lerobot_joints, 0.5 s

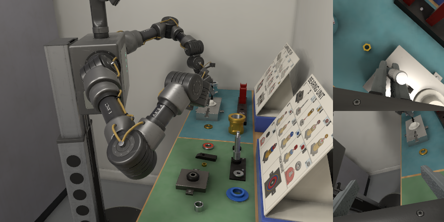R joints 33 64 -8 131 -66 38 -92, 371 -231 244, -3 91 -42, 95 -10 -28, 110. L joints 105 42 -122 112 -60 -26 -13, 585 328 73, 48 10 -87, 20 -98 0, 9. Torso joints 737. Base. Camera 251 -1235 608, 4 93 -37, 100 -6 -4
{"right_j1.pos": 33.3, "right_j2.pos": 64.0, "right_j3.pos": -7.8, "right_j4.pos": 130.7, "right_j5.pos": -66.1, "right_j6.pos": 37.6, "right_j7.pos": -91.5, "right_grip.pos": 100, "left_j1.pos": 105.2, "left_j2.pos": 42.2, "left_j3.pos": -121.7, "left_j4.pos": 111.5, "left_j5.pos": -59.9, "left_j6.pos": -25.6, "left_j7.pos": -12.8, "left_grip.pos": 8, "t1.pos": 737.4, "forward.pos": 0.0, "left.pos": 0.0, "turn_left.pos": 0.0}

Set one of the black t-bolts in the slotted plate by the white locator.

{"right_j1.pos": 33.1, "right_j2.pos": 64.1, "right_j3.pos": -7.7, "right_j4.pos": 130.9, "right_j5.pos": -66.0, "right_j6.pos": 37.6, "right_j7.pos": -91.5, "right_grip.pos": 100, "left_j1.pos": 105.6, "left_j2.pos": 36.9, "left_j3.pos": -121.7, "left_j4.pos": 114.4, "left_j5.pos": -62.9, "left_j6.pos": -25.8, "left_j7.pos": -3.6, "left_grip.pos": 0, "t1.pos": 737.8, "forward.pos": 0.0, "left.pos": 0.0, "turn_left.pos": 0.0}
